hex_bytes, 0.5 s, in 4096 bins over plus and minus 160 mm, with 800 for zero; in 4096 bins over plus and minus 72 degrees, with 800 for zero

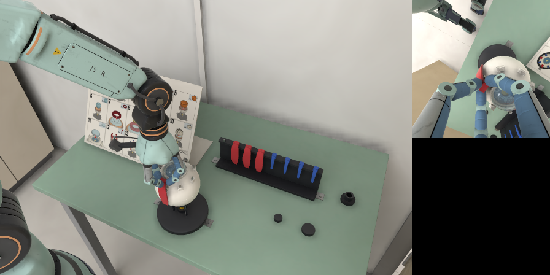R -143 639 516, -4 100 -8, 49 8 87, 11, tips 0 -7 145, 14 7 146, -15 8 146. Base. Camera 1646, -4 70 72, 100 6 0

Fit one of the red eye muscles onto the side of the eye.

7FE80084D800801815FFF800800800800800800800800800800800800
